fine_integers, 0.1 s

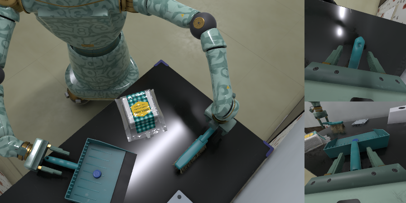R 753 -31 45, 25 94 -23, 97 -26 0, 64. L 609 560 45, -9 8 -99, 71 71 -1, 70. Camera 1056 289 1097, -47 1 -88, 1 100 1
75316,-3105,4453,-15915,-12228,-12578,6445,60936,56047,4471,-11612,-27934,-503,7000

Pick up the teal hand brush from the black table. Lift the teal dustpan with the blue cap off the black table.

75344,-3115,4508,-15924,-12231,-12576,3498,60970,56041,4520,-11616,-27935,-506,3444
